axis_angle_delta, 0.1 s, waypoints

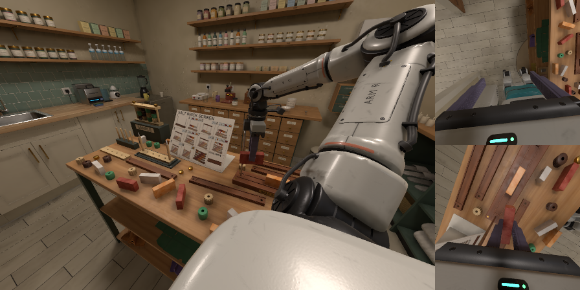R 218 -610 185, 0 0 -100, -38 93 0, 25. L 363 84 492, 0 0 -100, 0 -100 0, 128. Base. Head -63 29. Camera 111 -81 522, 40 -78 -48, -89 -45 0

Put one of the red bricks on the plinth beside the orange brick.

right position: -0.7 -1.5 -0.1; rotation: -0.03 0.04 -1.00 8.6; gripper: 0.0
left position: 0.0 0.0 0.0
base: -0.1 0.0 0.0
head: 0.3 0.1
